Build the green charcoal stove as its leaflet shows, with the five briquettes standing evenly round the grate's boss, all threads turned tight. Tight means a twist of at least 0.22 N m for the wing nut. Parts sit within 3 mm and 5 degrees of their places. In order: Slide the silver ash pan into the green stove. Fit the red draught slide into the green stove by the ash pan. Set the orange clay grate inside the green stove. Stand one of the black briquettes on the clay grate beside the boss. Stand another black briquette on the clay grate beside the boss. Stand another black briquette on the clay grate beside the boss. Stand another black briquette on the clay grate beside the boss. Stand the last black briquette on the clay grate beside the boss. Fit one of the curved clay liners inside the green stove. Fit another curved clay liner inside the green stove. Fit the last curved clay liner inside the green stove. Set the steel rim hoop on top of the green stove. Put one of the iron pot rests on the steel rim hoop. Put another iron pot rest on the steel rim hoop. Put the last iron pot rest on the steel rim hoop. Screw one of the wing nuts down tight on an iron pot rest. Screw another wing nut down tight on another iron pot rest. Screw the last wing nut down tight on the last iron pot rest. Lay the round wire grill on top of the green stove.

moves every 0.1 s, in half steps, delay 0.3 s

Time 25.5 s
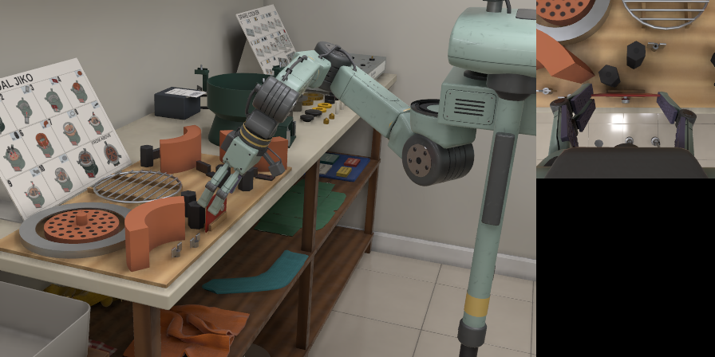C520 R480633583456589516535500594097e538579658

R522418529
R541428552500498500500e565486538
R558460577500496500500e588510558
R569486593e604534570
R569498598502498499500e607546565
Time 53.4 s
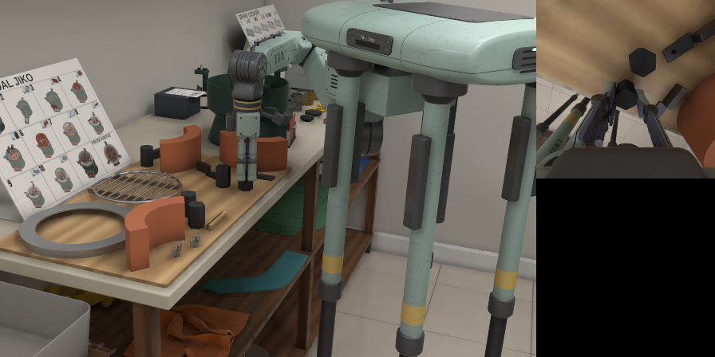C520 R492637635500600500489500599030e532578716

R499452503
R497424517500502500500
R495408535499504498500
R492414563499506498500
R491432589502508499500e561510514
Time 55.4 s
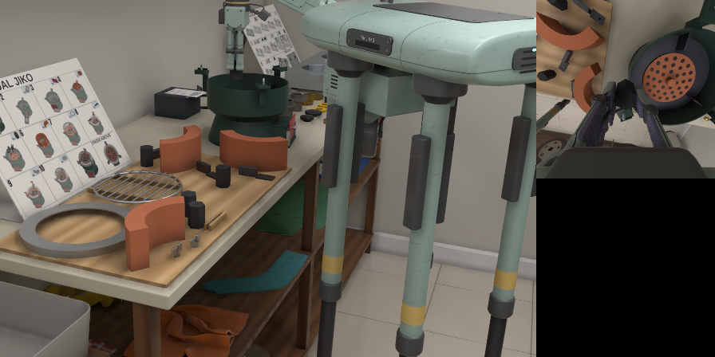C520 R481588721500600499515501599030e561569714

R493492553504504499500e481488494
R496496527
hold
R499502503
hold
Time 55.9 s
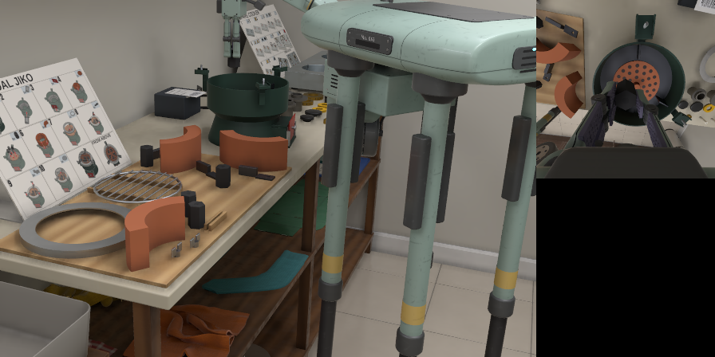C520 R479585739500600500520500598030e554565712

hold
hold
R500520500
R500542500
R500566500
R498580501e526536516
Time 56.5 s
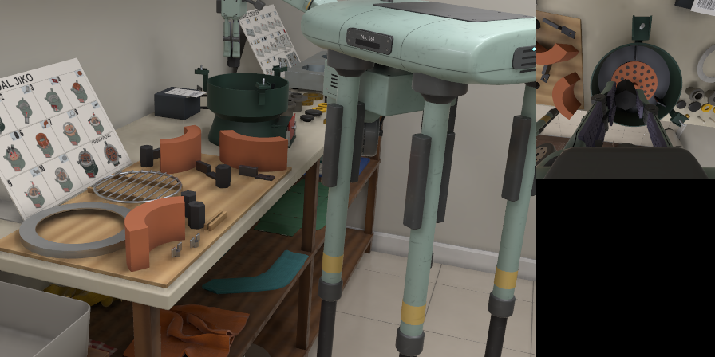C520 R479587740500600500520500598030e555566713

R500580500e525534515
R500566500e520528511
R500546500
R500530500
hold
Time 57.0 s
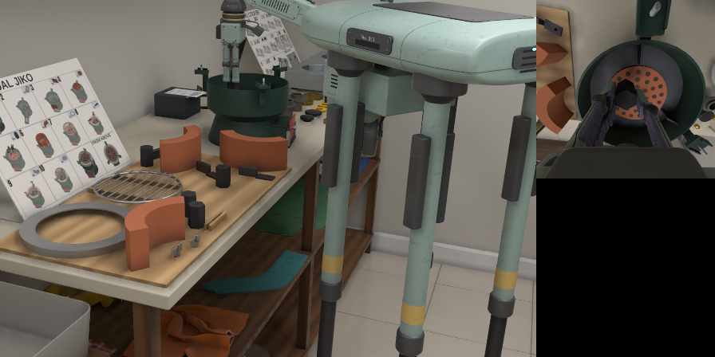C520 R479607740500600500520500598030e561575717

R500504500
hold
hold
R500500500500500500517
hold
hold
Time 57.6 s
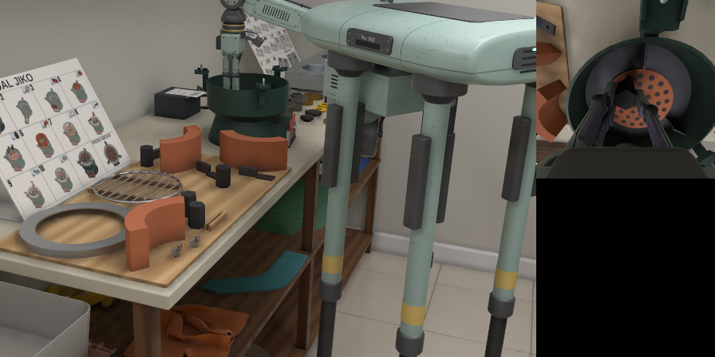C520 R479610740500600500520500598030e562577718

hold
hold
hold
R500496500
R500476500
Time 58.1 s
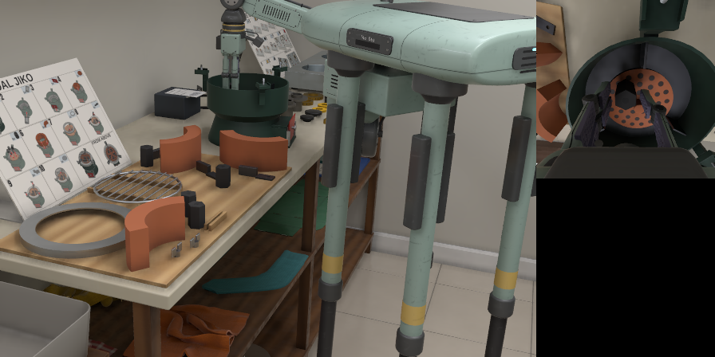C520 R479610740500600500520500598047e562577718

R500454493
R501450458500496500500
R500460422500490500500e510472486
R500476398500488500500e515476487
R499492385500486500500e513486491
R499500382497486499500e507488493
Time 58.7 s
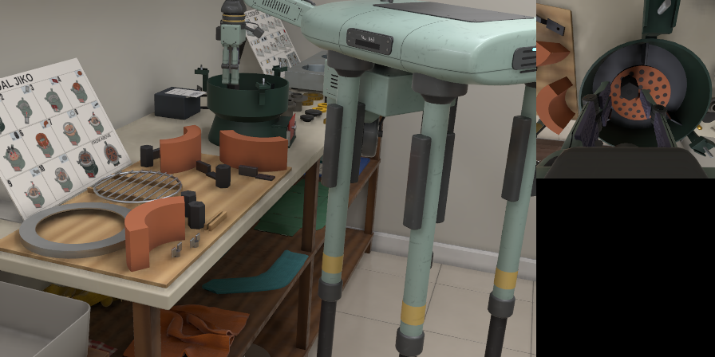C520 R479601734500600500518500598047e562572716

R500502379497486499500e500488493
R499508382497486499500e494488495
R499518382497486499500e488490496
R499532385497486499500
R499544385498486501500e460524515
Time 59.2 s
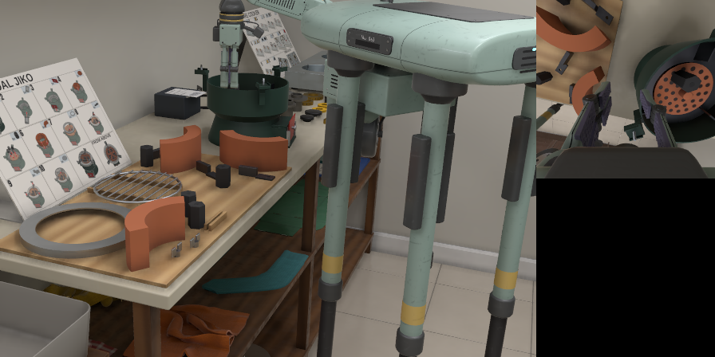C520 R479599702500600501505499600047e563568713

R499548392498486501500e451528517
R497550393497486499500
R499552389497486499500e432518508
R500552391497488499500e422522507
R499550396497488499500e412526502
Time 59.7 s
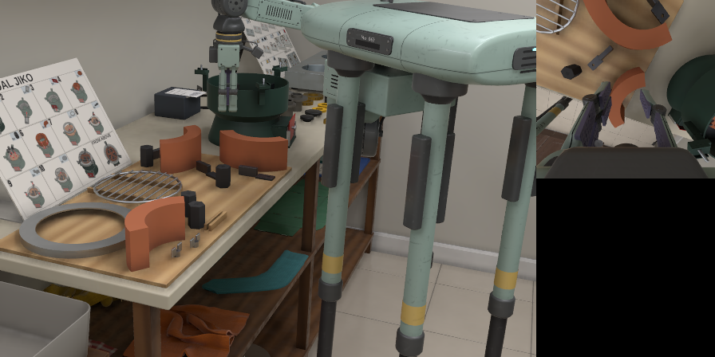C520 R478611668500600501490499600047e553570715

R499546403497488499500e410526496
R500534425498492501500e433514490
R499522452498494501500
R501512477
R500504493
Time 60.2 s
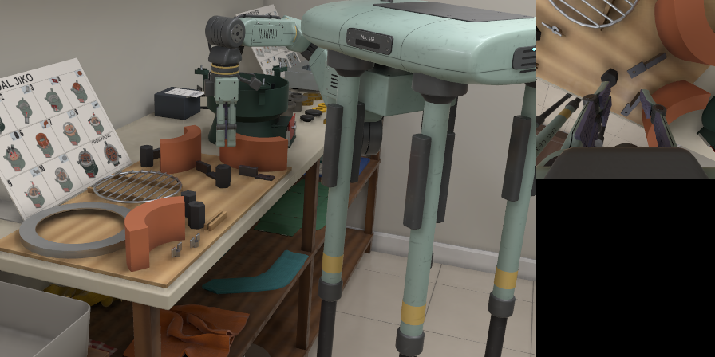C520 R478623642500600501480499598047e531574714

hold
hold
R500518500500500500508
R500536500500498500500
R500542500
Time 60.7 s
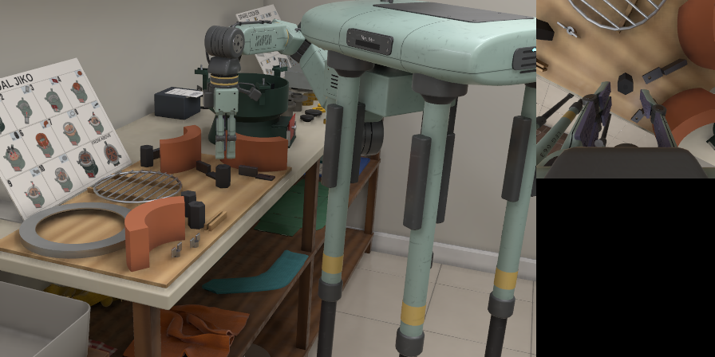C520 R478625639500600500478500598047e529575713

R500540500
R499536498
R500530500
R500518500
hold
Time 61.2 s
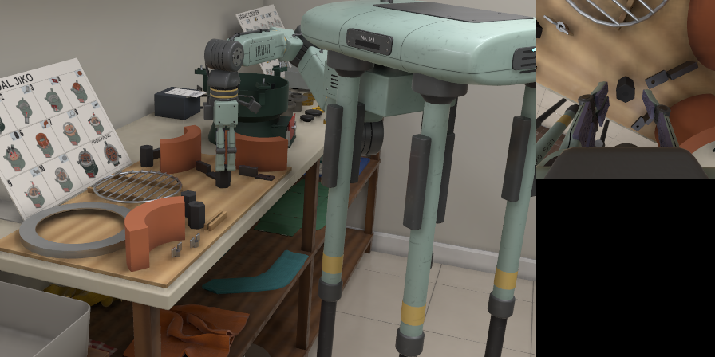C520 R478634639500600500478500597055e527579715

hold
hold
R500500500500500500464
hold
hold
hold
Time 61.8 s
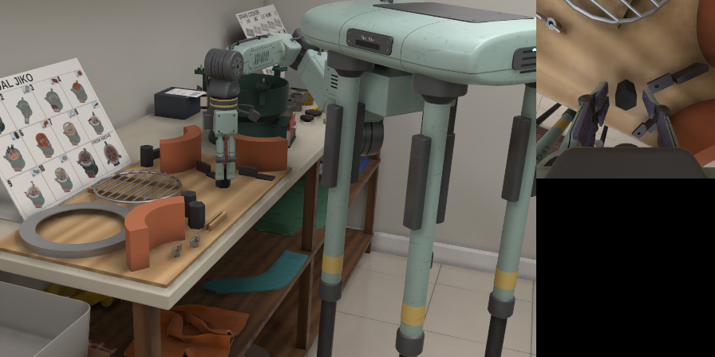C520 R478637639500600500478500597055e527580715

hold
hold
hold
hold
hold
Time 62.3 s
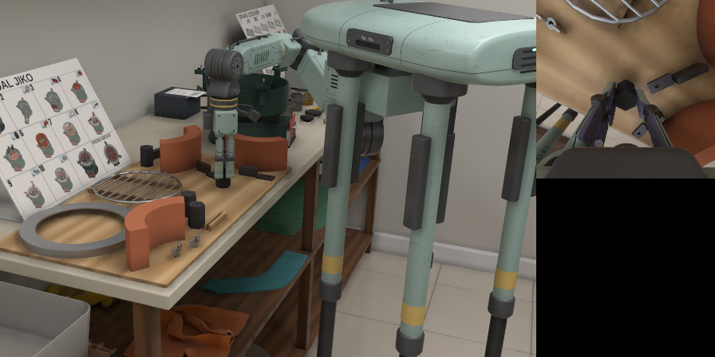C520 R478637639500600500478500597031e527580715

hold
R499486503
R501462504e511480495
R499440520500502500500
R499422544500506500500
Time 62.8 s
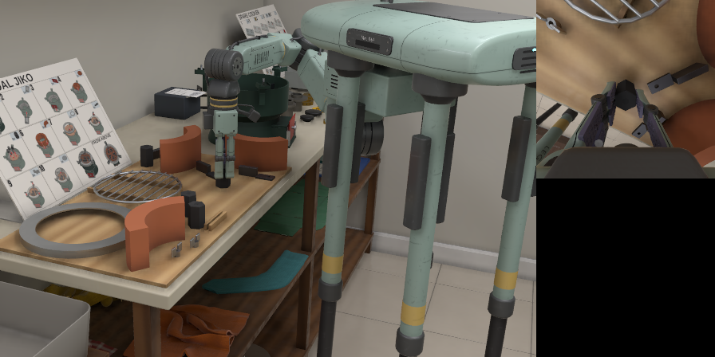C520 R478637639500600500477500597030e527580715

R499414569499508498500
R501416582501510497500
R502426588502510499500
R503432597503510501500e555496506
R506438605502512499500e556494503
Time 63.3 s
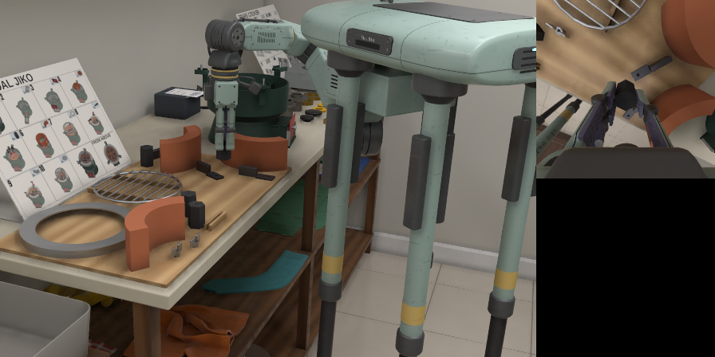C520 R478618650500600499482501598030e538577717

R510440607502514499500e561484497
R514444605502512499500e563472489
R517444602503512501500e553476488
R519442606503512501500e539484490
R521444602502512499500e539472483
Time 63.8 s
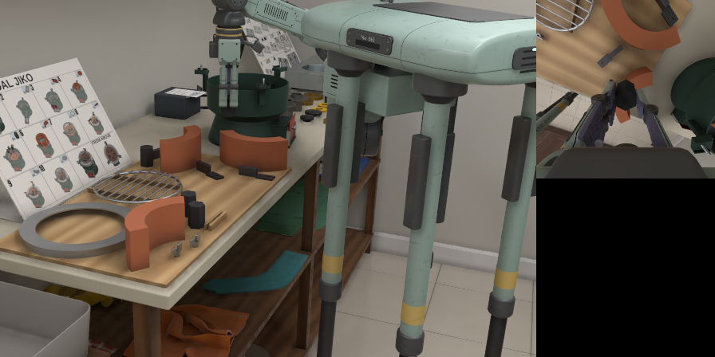C520 R480600678500600499493501600030e555574717

R526454606502514499500e545464477
R533474611503514501500e546472478
R536492613503514501500e543486485
R542498614502514499500e537492487
R545500612502514499500e529494490
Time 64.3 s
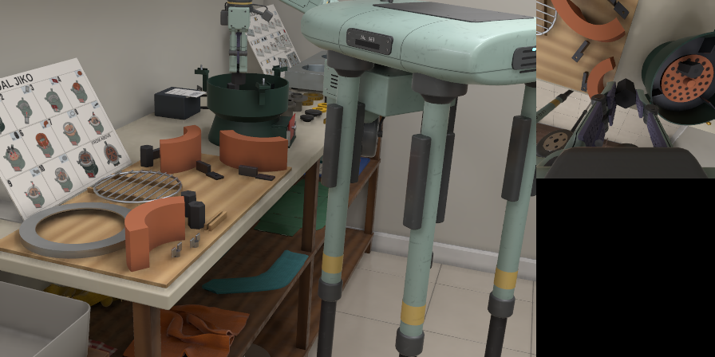C520 R486586706500600499505501600030e566567713

R546502606503514501500e522494493
R538502588503512501500e515496494
R529500563503508501500e508498497
R518500536502504499500e503498498
R507502514
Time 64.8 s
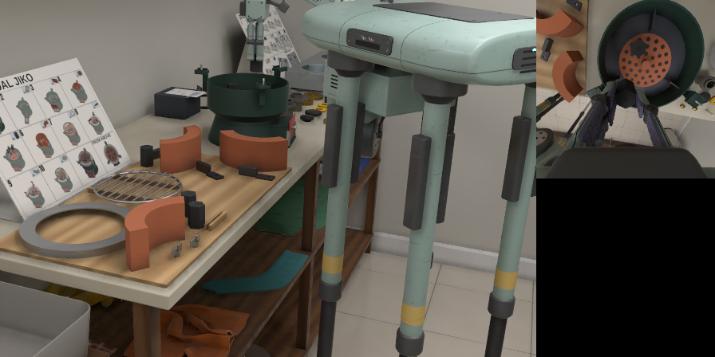C520 R498585736500600499517501598030e574566710

hold
hold
hold
hold
R498518501499500498500
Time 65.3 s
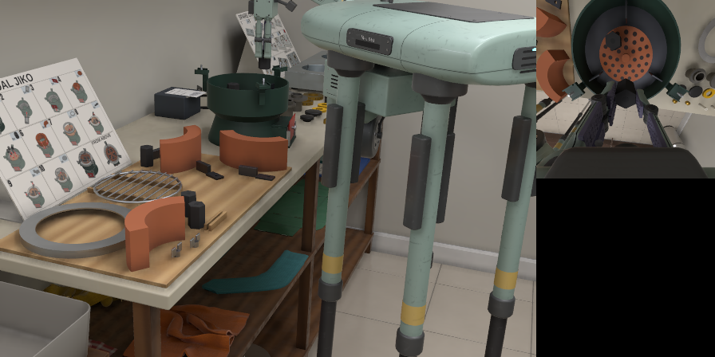C520 R501585742500600500520500598030e574566710

R498540501499500496500
R498564501499500496500
R498578501e521534512
R500574500e521530510
R502560499e517526508
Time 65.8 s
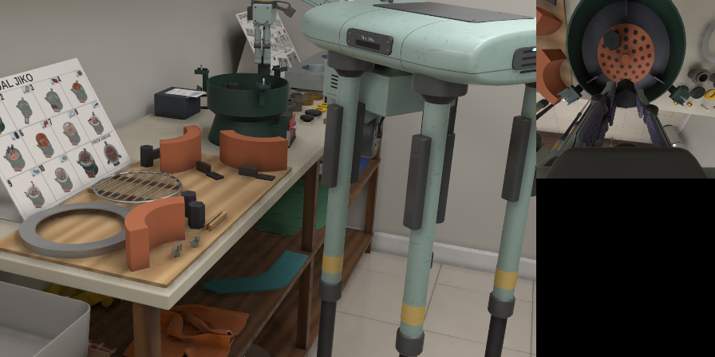C520 R500596742503600499520500598030e575570712

R500544500e512520507
R500528500
R500514500
hold
hold
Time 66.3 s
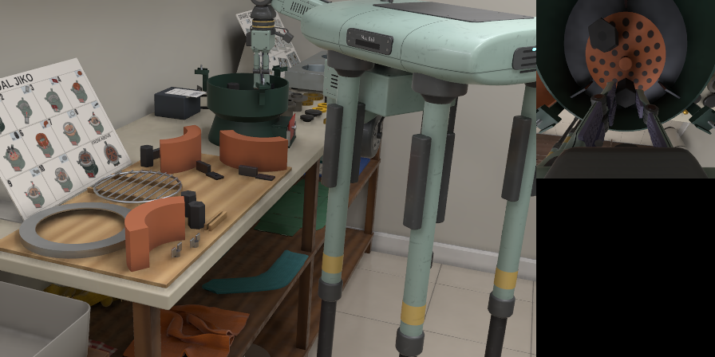C520 R500608742503600499520500598030e579576714

R500506500499500498517
hold
hold
hold
hold
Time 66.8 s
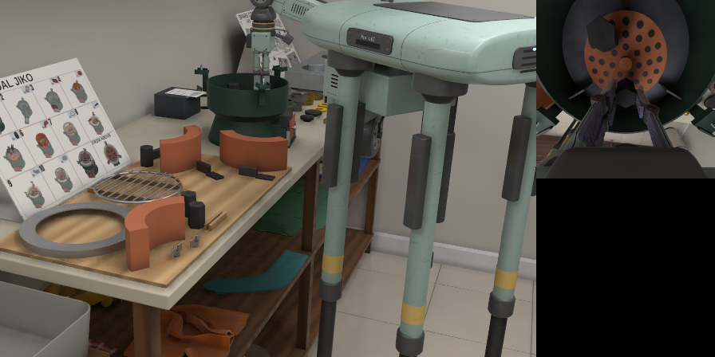C520 R500609742503600499520500598036e580577714

hold
R497486499
R497464499501500504500
R482452481502500506500
R456458450502502503500e471470493
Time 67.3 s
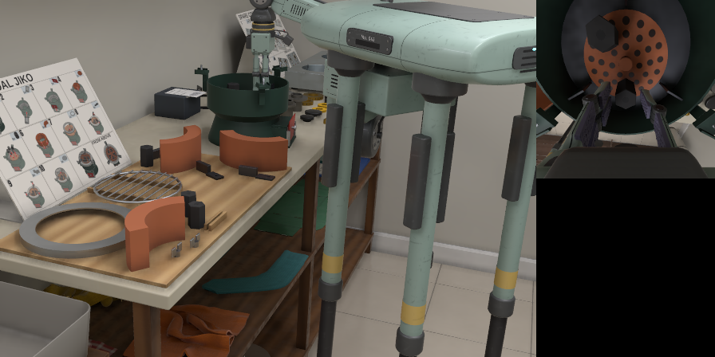C520 R500608742503600499520500598047e579576714

R434472424e458466495
R429488410500502500500e454472497
R433496403498504501500e457476498
R440500395e459476494
R446500394500502500500e457484498
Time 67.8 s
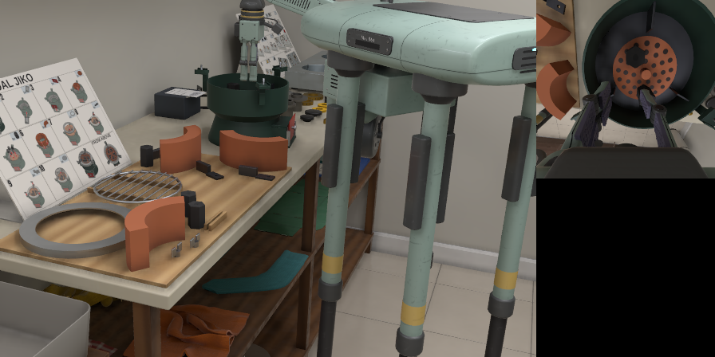C520 R486599725500600500522500598047e571569713

R451500390500504500500e447502507
R460506389498504501500e451502507
R468514386e449512511
R476520388498504501500e450512508
R481526387e446512506
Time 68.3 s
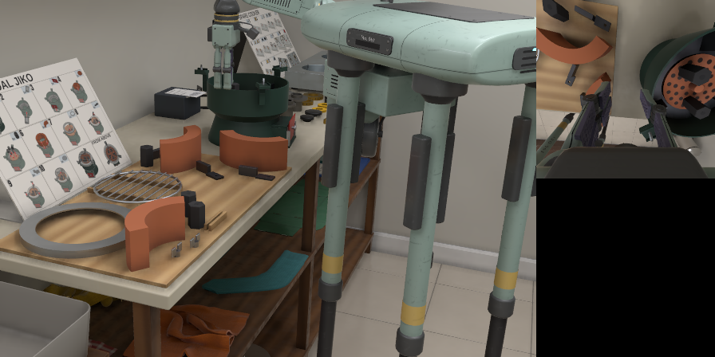C520 R474600698500600501525499597047e558566713

R485528386497502499500e440514505
R490530386497502499500e433516502
R493530384498504501500e426516498
R493530384e418514491
R494530385497502499500e413512482
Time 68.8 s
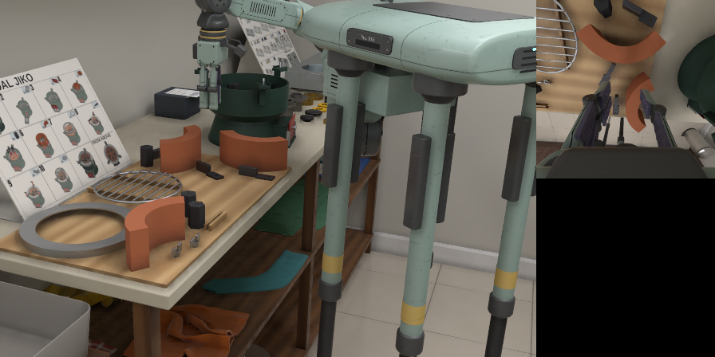C520 R469606667500600501527499596047e542569714

R494530385497504499500e405514475
R494528385e403512465
R491528385498502501500e400514457
R490530383498504501500e398514446
R489530384e398516436
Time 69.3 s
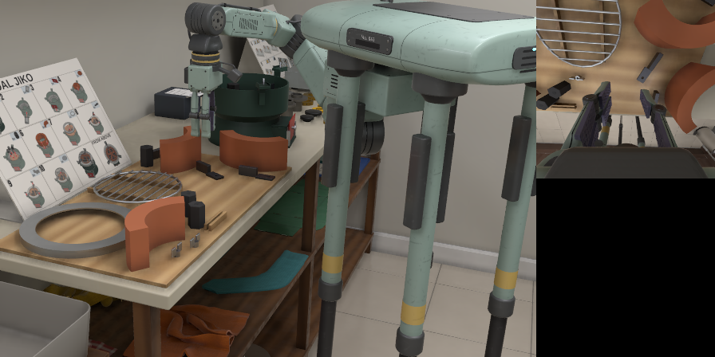C520 R467614635500600501531499595047e518571707

R488530387498502501500e403520429
R486528391498502501500e415510422
R485522411e435510433
R488516436498502501500e448522449
R490510464e465526470
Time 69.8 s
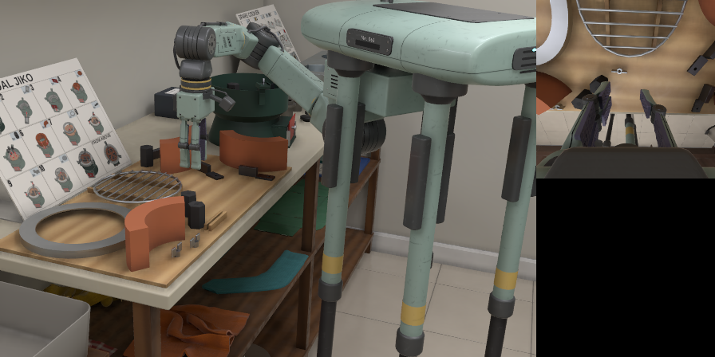C520 R465622604500600501533499594047e491574689

R494504487e486516490
hold
R500500500
hold
R498510501500500500497
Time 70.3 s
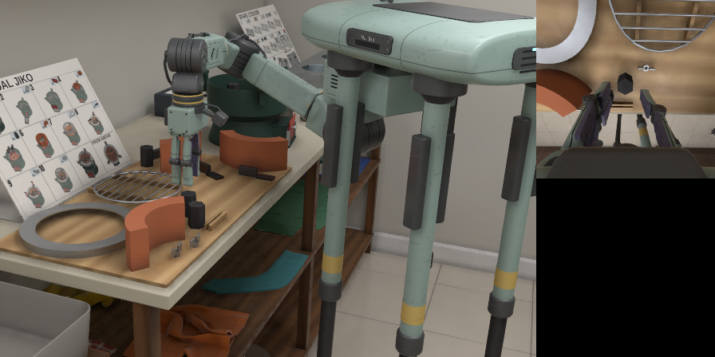C520 R463625595500600500534500594047e483578681

R498528501
R500538500
R500542500
R500538500
R500534500
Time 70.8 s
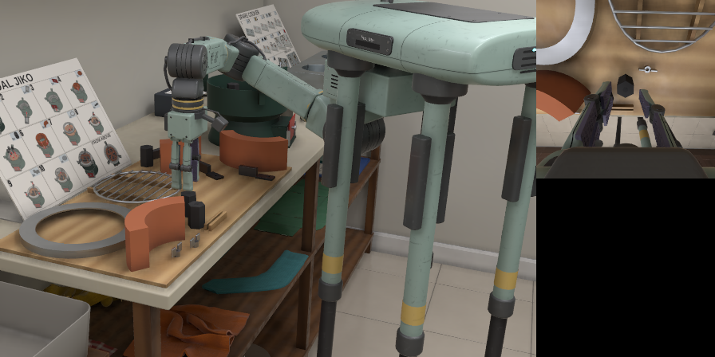C520 R463630595500600500534500594044e483581682

R500524500
hold
hold
hold
R500500500500500500475
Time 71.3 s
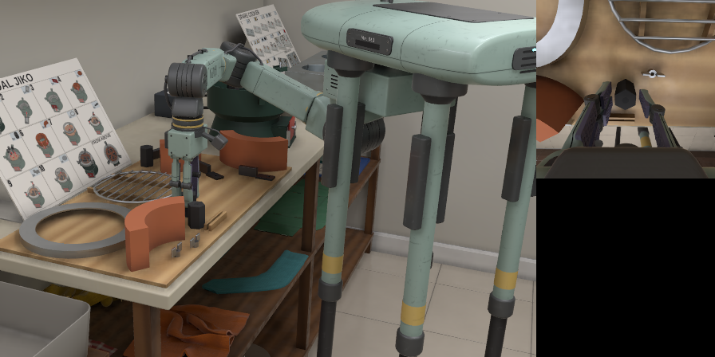C520 R463637594500600500534500594044e482585682

hold
hold
hold
hold
hold
hold
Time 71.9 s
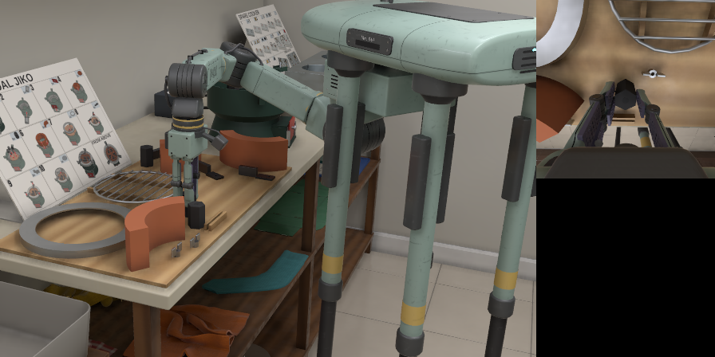C520 R463637594500600500534500594031e482585682

hold
R500486500
R499462503
R504446524e522472514
R514438559
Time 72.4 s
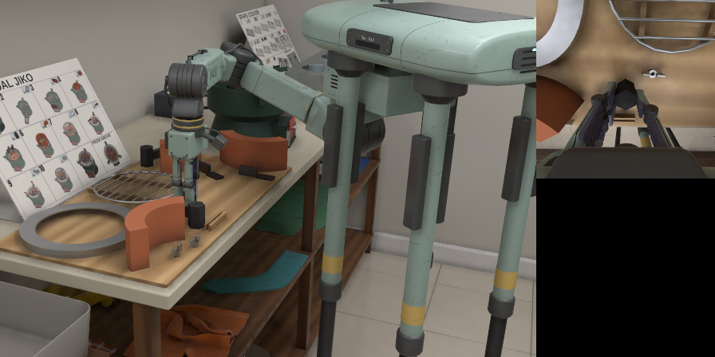C520 R463637594500600500534500594030e482584682

R519444589499498498500
R521452605501496497500
R521458609
R524458612502496499500e587498571
R524460612502496499500e600486565
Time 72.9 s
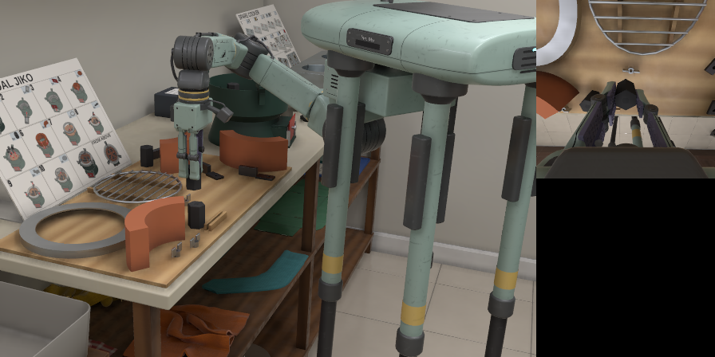C520 R465622609499600499533501594030e494581696

R524458612502496499500e608480555
R524458612e608480545
R523458611502498499500e610474534
R523460611502496499500e600484526
R522458613e602484518
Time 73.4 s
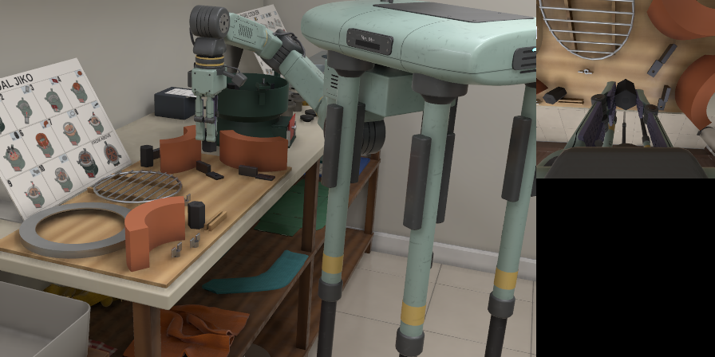C520 R472610643500600499530501596030e522579713

R522458613502496499500e595482508
R524456612e589478499
R523458611503496501500e575484497
R522458613e568480492
R521460612502498499500e555484492
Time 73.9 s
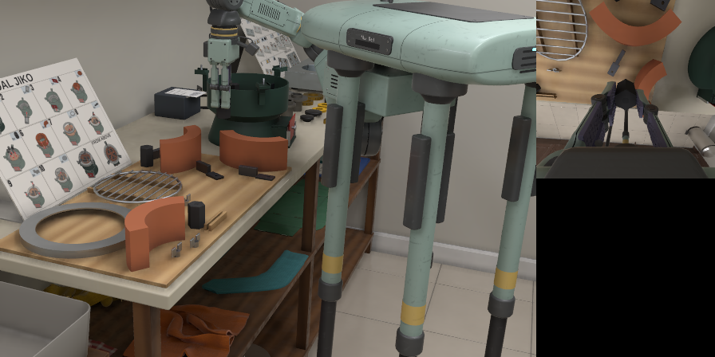C520 R478599670500600499527501596030e548574717

R523460615502496499500e550478485
R524470612e545474481
R523480615503498501500e538474481
R522488613503496501500e527482486
R521492612e516488491
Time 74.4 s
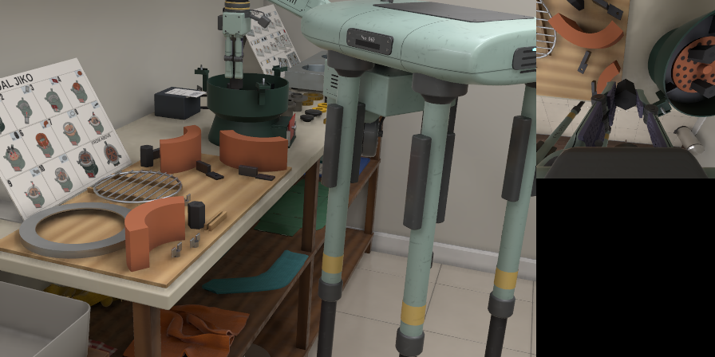C520 R484588701500600499523501597030e564569714

R518496597502498499500e507490493
R513498569e501494494
R506500540503498501500e501498497
R501500516
hold
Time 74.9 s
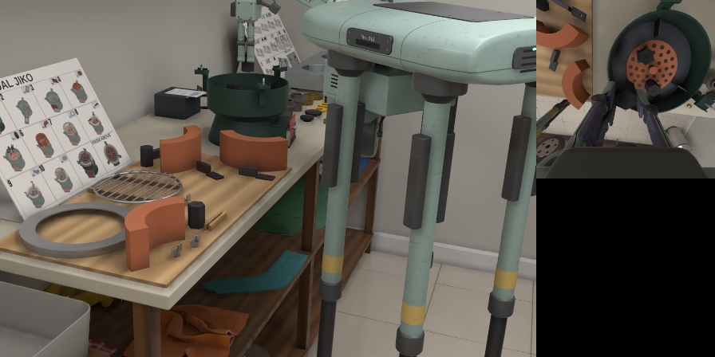C520 R490585730501600499521501598030e568566712

hold
hold
hold
R498500501
hold
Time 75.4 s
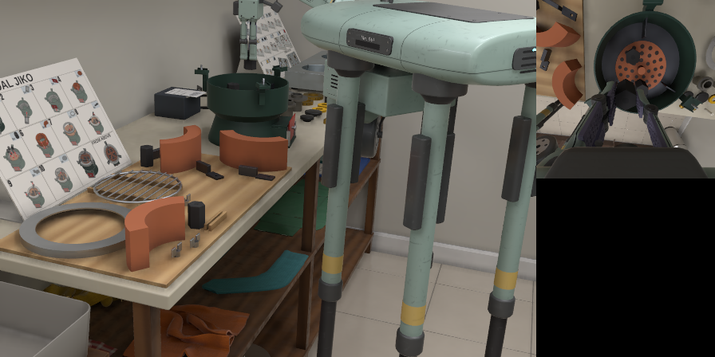C520 R491585733500600500520500598030e568566711

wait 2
R500520500
R500542500
R500568500e522530511
R500582500e526536514
R502578499e522538514
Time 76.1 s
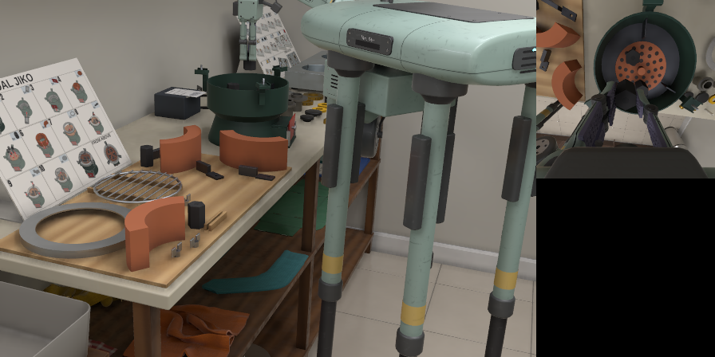C520 R491588733500600500520500598030e569568713

R500566500e518534512
R499546498e510522508
R500530500
R502514499
hold
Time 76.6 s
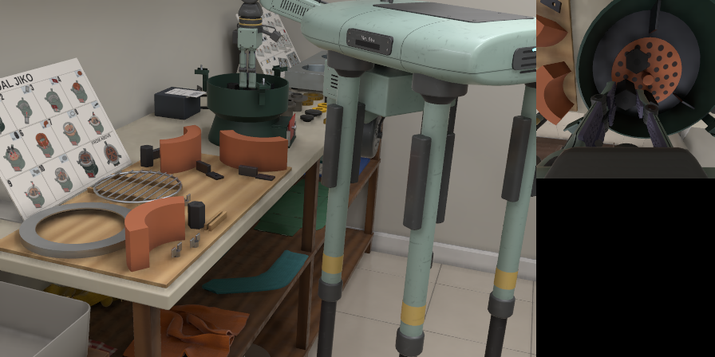C520 R490608733500600500520500598030e574577716

R500502500
hold
R500502500500500500517
hold
hold
hold
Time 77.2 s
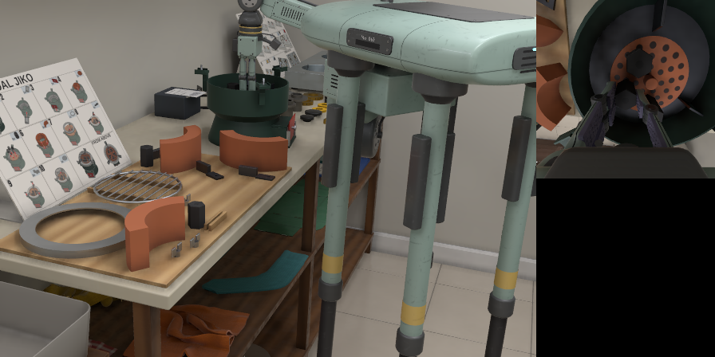C520 R491610733500600500520500598030e575578716

hold
hold
R500496500
R500474500
R494452495500504500500
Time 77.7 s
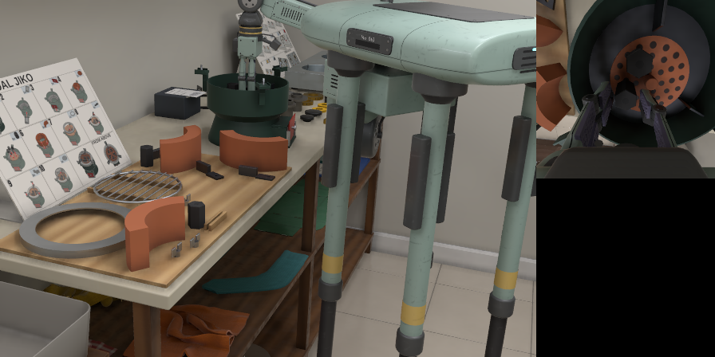C520 R491610733500600500520500598047e575578716

R471448472500520500500e468460488
R444458446500538500500e449450486
R423476427500550500500e441450485
R412492417500558500500e428470494
R411502416500562500500e420488499
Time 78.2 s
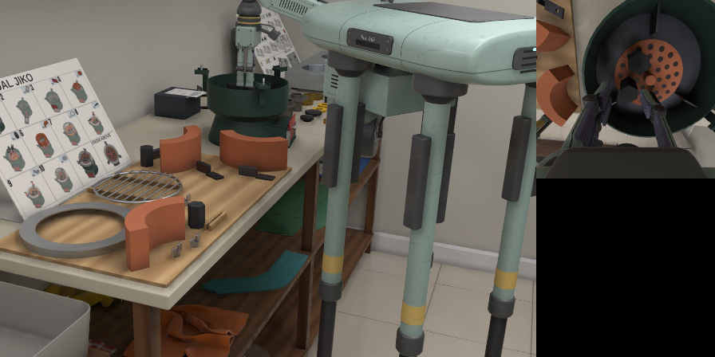C520 R486601729500600500530500595047e568570714

R411506416500562500500e413502504
R413516416498560501500e413512504
R416530417498558501500e413518501
R419546420500556500500e418514493
R418556423501556502500e416526494
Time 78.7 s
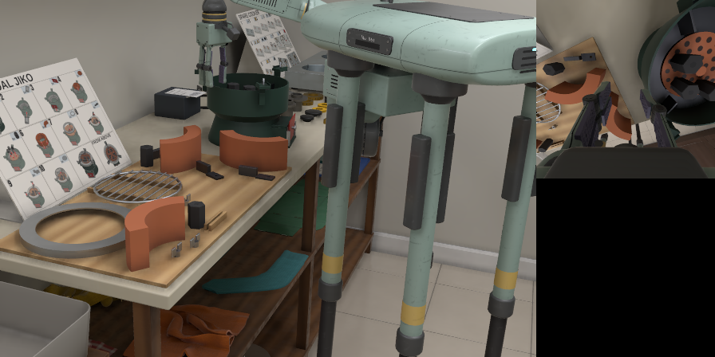C520 R463600706501600500576499565047e546567713

R422558425499554503500e418526491
R422558425499554503500e421520484
R428558430499550503500e419532485
R435556438499544503500e428534484
R453544460498532501500
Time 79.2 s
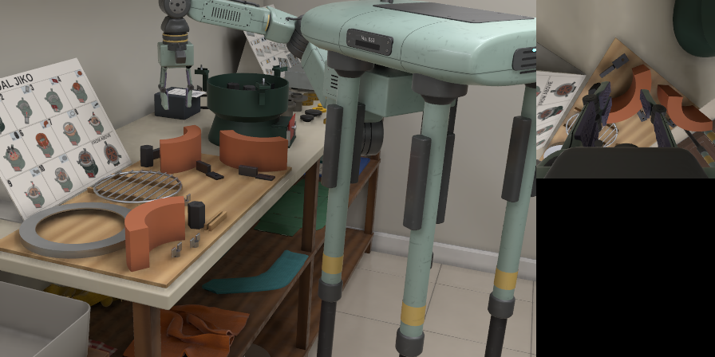C520 R441613685501600500598499518047e523572710

R470528474498520501500
R488514489501510502500
hold
hold
R500500500
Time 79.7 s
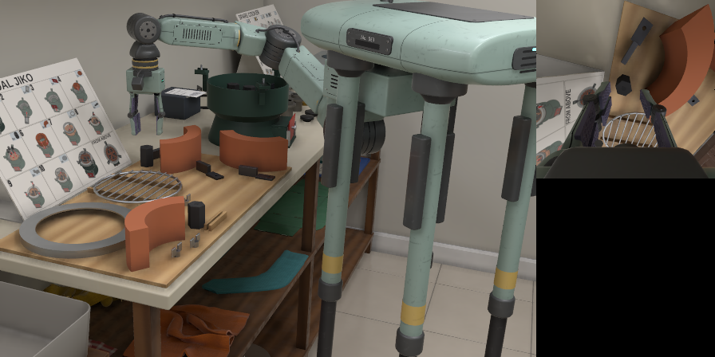C520 R428625672501600500599499487047e510577706

R500498500498502501500
R500486500498514501500
R500472500500530500500
R500474500500552500500
R499486498500570500500
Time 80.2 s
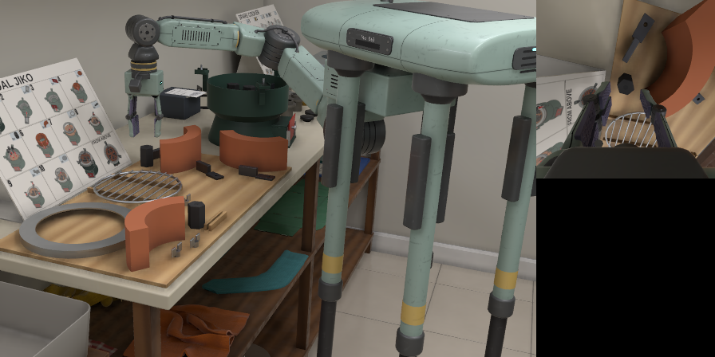C520 R428624672500600500599500485047e510577706

R500502500500578500500e499498498
R500512500500572500500
R500522500500554500500
R500526500500534500500
R500516500500516500500
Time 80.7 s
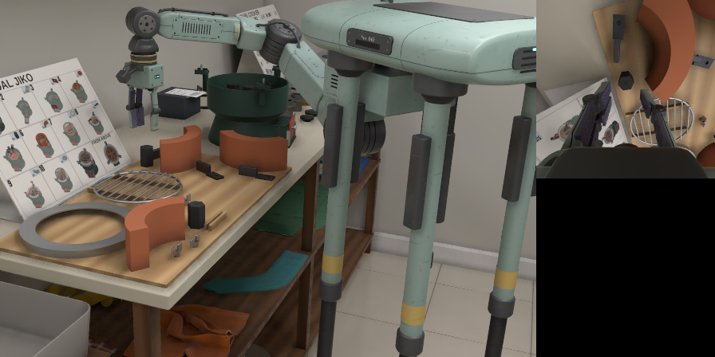C520 R427621672500600500570500429047e511574705

hold
hold
hold
hold
R500518500500500500497
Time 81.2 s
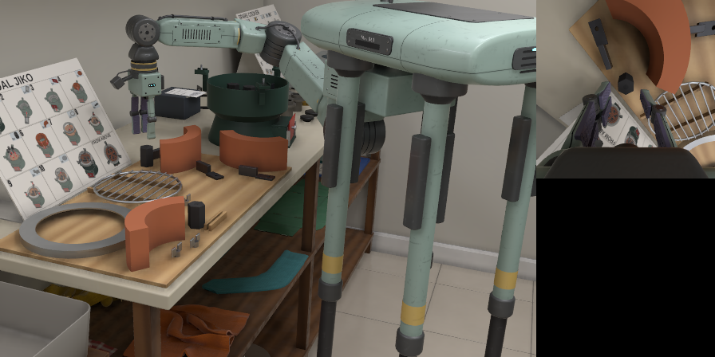C520 R428625672500600500558500418047e511574705

R499536498
R499544498e499512506
R500542500e502502503
R501534502e504500502
R502528499e503500501
R500518500
